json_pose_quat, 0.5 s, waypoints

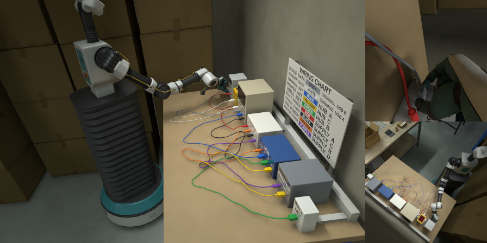R 720 -302 885, 65 -34 -68, 47 88 1, 11, tips 15 28 124, 15 66 125, 6 43 73, -10 41 65, -22 39 59. Base. Camera -340 -1488 1658, 42 73 -53, 83 -55 -10
{"arm": {"position": [0.720, -0.302, 0.885], "rotation": [0.391, 0.224, 0.888, -0.095], "gripper": 0.011, "thumb": [0.015, 0.028, 0.124], "index": [0.015, 0.066, 0.125], "middle": [0.006, 0.043, 0.073], "ring": [-0.010, 0.041, 0.065], "little": [-0.022, 0.039, 0.059]}, "base": [0.000, 0.000, 0.000]}

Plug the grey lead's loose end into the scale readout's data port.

{"arm": {"position": [0.697, -0.290, 0.923], "rotation": [0.390, 0.224, 0.888, -0.095], "gripper": 0.033, "thumb": [0.015, 0.013, 0.124], "index": [0.015, 0.079, 0.125], "middle": [0.006, 0.044, 0.074], "ring": [-0.010, 0.040, 0.066], "little": [-0.021, 0.039, 0.059]}}
